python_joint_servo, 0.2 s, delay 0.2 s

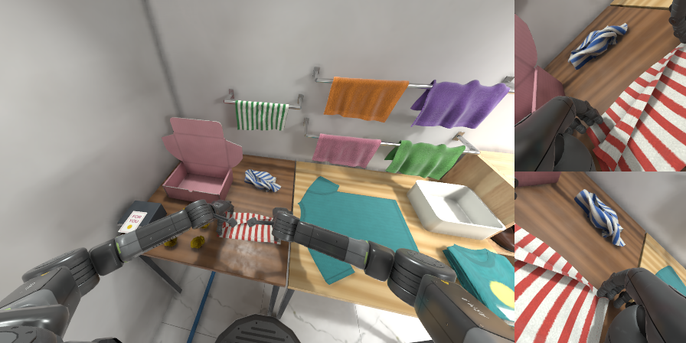R joints 49 19 -82 92 13 -73 77, 467 -10 774, 2 0 -100, 100 4 2, 78, tips 15 -2 123, 21 88 125, 4 93 125, -13 86 122, -27 87 110. L joints 30 44 -56 101 22 -55 46, 469 201 774, 2 0 -100, -99 17 -2, 92, tips 17 12 121, 21 -91 125, 4 -98 124, -13 -92 122, -28 -93 108. Torso joints 338. Base. Head 8 42. Camera 81 13 1436, 72 10 -68, 14 -99 0
right.servo_j([0.848, 0.332, -1.429, 1.601, 0.227, -1.273, 1.344])
right.gripper.move(0.078)
right.move_thumb(0.015, -0.002, 0.123)
right.move_index(0.021, 0.088, 0.125)
right.move_middle(0.004, 0.093, 0.125)
right.move_ring(-0.013, 0.086, 0.122)
right.move_little(-0.027, 0.087, 0.110)
left.servo_j([0.528, 0.766, -0.971, 1.767, 0.386, -0.968, 0.802])
left.gripper.move(0.092)
left.move_thumb(0.017, 0.012, 0.121)
left.move_index(0.021, -0.091, 0.125)
left.move_middle(0.004, -0.098, 0.124)
left.move_ring(-0.013, -0.092, 0.122)
left.move_little(-0.028, -0.093, 0.108)
torso.move(0.338)
base.move(0.000, 0.000, 0.000)
head.move(0.140, 0.735)

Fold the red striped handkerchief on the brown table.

right.servo_j([0.853, 0.325, -1.424, 1.573, 0.234, -1.256, 1.333])
right.gripper.move(0.053)
right.move_thumb(0.015, 0.015, 0.124)
right.move_index(0.021, 0.077, 0.125)
right.move_middle(0.004, 0.088, 0.126)
right.move_ring(-0.013, 0.081, 0.122)
right.move_little(-0.028, 0.083, 0.109)
left.servo_j([0.541, 0.752, -0.973, 1.738, 0.393, -0.959, 0.789])
left.gripper.move(0.062)
left.move_thumb(0.015, -0.010, 0.125)
left.move_index(0.021, -0.082, 0.125)
left.move_middle(0.004, -0.092, 0.125)
left.move_ring(-0.013, -0.086, 0.122)
left.move_little(-0.028, -0.088, 0.110)
